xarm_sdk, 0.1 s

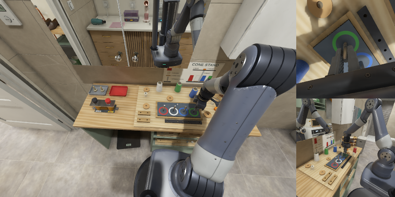R 471 -57 76, 0 0 -100, -98 17 0, 11. Base. Camera 11 170 718, 58 14 -80, 23 -97 0
arm.set_servo_cartesian([471.2, -57.2, 75.9, -179.9, 0.3, -99.9])
arm.set_gripper_position(86)
base.move(0.0, 0.0, 0.0)

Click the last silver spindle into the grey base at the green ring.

arm.set_servo_cartesian([471.1, -57.2, 79.3, -180.0, 0.2, -99.9])
arm.set_gripper_position(171)
base.move(0.0, 0.1, 0.0)
